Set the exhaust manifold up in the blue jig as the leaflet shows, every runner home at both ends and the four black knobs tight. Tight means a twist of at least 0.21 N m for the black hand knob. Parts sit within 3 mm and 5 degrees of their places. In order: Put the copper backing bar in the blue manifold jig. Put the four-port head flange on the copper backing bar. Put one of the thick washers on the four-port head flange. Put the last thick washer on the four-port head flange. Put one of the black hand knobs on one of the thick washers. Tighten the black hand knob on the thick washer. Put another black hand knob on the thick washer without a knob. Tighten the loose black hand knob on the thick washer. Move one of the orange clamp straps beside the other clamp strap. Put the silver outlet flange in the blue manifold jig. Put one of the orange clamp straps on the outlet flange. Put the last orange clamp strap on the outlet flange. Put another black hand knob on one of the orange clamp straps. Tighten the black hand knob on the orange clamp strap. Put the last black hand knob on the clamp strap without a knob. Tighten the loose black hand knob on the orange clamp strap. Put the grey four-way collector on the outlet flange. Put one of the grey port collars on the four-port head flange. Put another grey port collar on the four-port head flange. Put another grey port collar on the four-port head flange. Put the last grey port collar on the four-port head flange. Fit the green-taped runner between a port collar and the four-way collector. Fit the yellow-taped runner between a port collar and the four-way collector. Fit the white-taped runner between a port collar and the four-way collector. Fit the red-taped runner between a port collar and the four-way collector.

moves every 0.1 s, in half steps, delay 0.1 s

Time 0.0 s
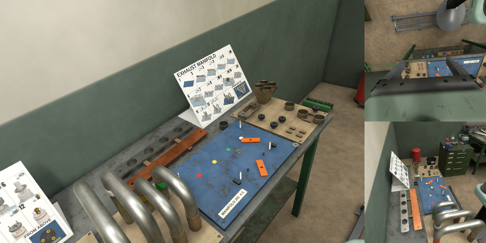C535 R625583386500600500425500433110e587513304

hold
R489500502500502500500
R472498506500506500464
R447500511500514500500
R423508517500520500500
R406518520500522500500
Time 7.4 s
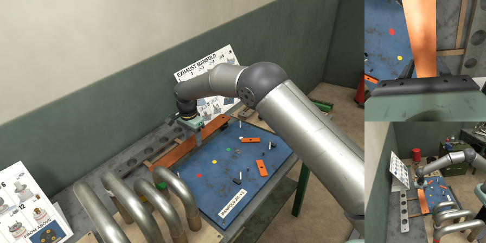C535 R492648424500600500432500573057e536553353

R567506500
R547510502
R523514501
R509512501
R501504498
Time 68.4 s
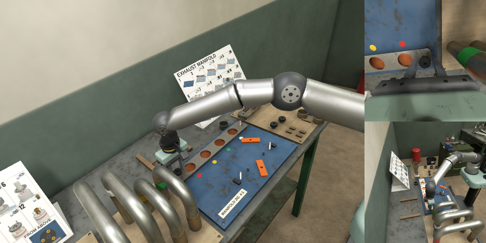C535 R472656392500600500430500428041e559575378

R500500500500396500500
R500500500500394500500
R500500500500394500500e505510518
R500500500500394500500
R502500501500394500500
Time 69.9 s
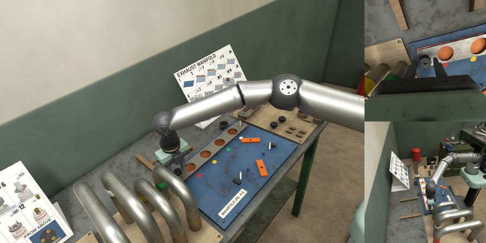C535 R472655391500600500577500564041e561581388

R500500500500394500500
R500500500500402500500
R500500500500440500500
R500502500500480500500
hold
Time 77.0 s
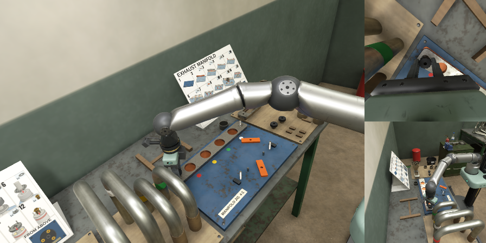C535 R472656392500600501512499599030e561583390

R500500500500598500500
R501500498500600500500
R499500497500600500500
R499500497500602500500
R498500499500602500500
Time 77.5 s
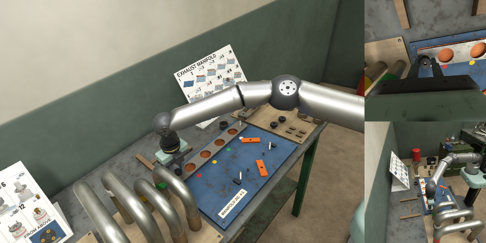C535 R472656392500600500584500554030e561582388

R498500499500600500500
R498500499500600500500
R498500499500602500500e500494493
R498500499500602500500
R498500499500600500500
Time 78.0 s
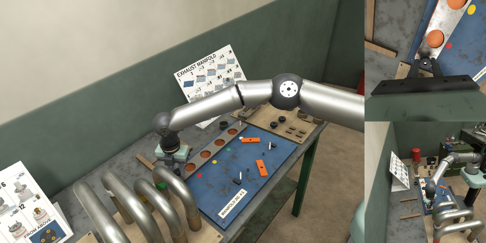C535 R472656392500600500592500461030e560579386

R498500499500600500500
R498500499500602500500
R498498499500602500500
R498498499500602500500
R498498499500602500500e498496492
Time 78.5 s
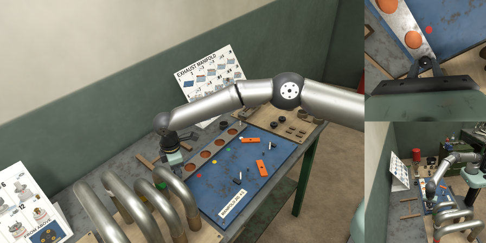C535 R472656392500600500520500402030e559577382

R498498499500594500500
R500498500500560500500
R501500498500522500500
hold
hold
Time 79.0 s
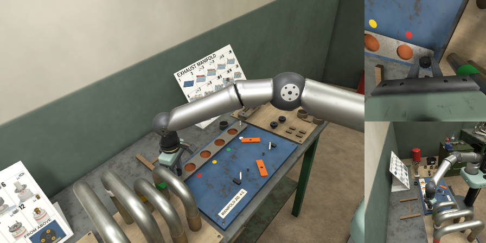C535 R472656392500600500457500410028e559576380

R500500500500532500500
R500500500500558500500
R501500498500544500500
hold
hold
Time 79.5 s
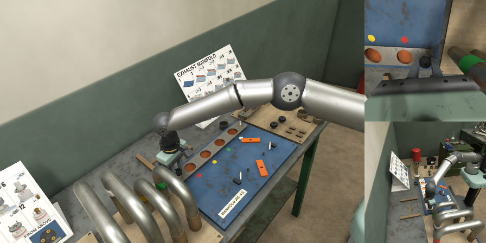C535 R472656392500600500435500424028e559575379

R500500500500504500515
R500500500500504500513
R500500500
hold
R500496500
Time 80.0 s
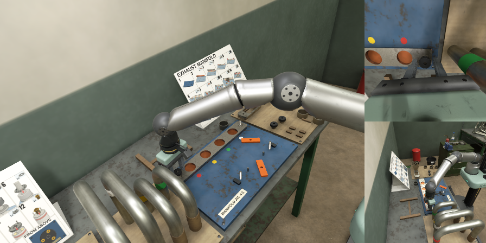C535 R472656392500600500434500425041e559575379

R500484500
R505470503
R530470517
R559476531500498500503
R578482541
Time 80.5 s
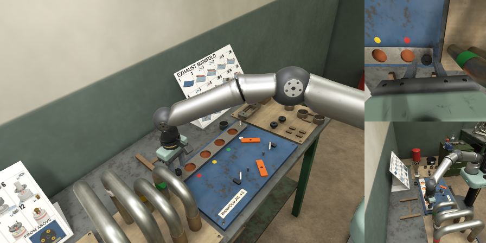C535 R474651393500600500434500425041e561570380

R585486546498496499500
R590492549498496499500e567440541
R592494550500496500500e568446539
R590494549500496500500
R590496549498496499500
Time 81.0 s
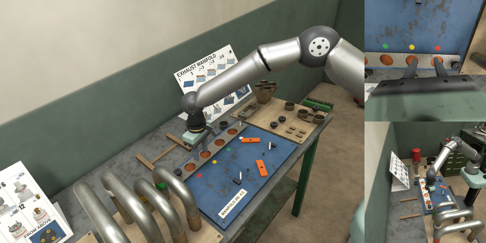C535 R498648406500600500436500423044e579552390

R590498549
R590500549500496500500
R590500549
R590502549501496498500
R590504549
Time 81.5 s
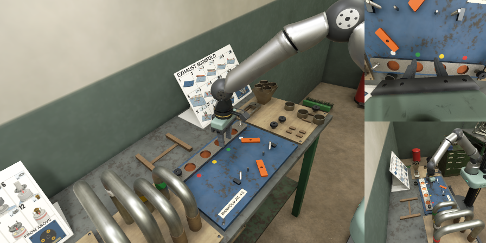C535 R523648419499600500439499421044e597540396

R590504549500496500500
R590506549
R590506549498496499500e556488517
R590508549e555492519
R590510549501496498500e552492515
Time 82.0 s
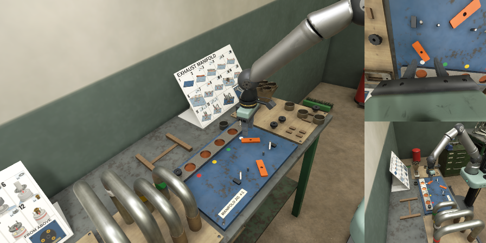C535 R548649432500600500442499419044e612535399

R588512548e549494513
R588514548500498500500e546496513
R584514547500496500500e543500514
R574516541
R550518525
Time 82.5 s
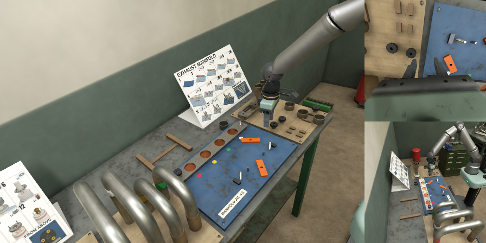C535 R573652445500600500444500417044e626533403

R525518514500498500500
R508512505
hold
hold
hold
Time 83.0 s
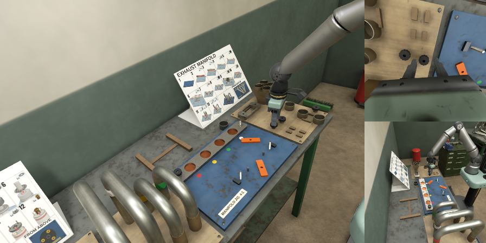C535 R580656449500600500446500416044e629535405

hold
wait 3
R498510506
R498518511
R497522508500502500500
R500520504
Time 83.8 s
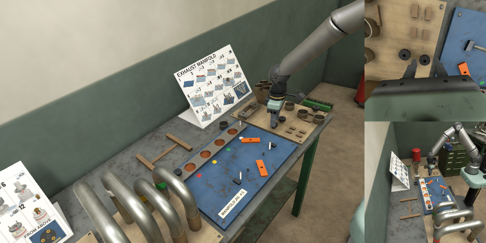C535 R580658450500600500445500416044e628536407

R501518503
R500516500
hold
hold
R500500500500500500460
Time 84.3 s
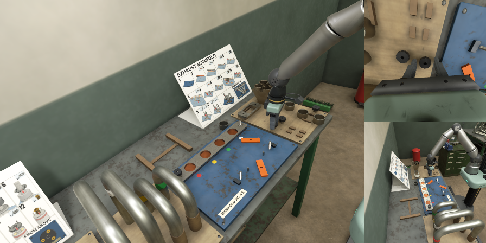C535 R580662451500600500445500417044e627538409

R500500500500500500460
R500500500500500500460
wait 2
R500500500500500500464
R500498500
R500488500
